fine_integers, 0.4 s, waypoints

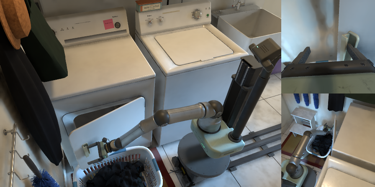R 880 -80 534, 97 -6 -24, -6 -100 0, 110. Base. Camera 806 782 1851, -23 -69 -69, -95 32 0
88005,-7987,53400,24367,-685,19163,11000,0,0,0

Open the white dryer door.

82682,1375,53340,25429,1938,19855,11000,-3,1,-3
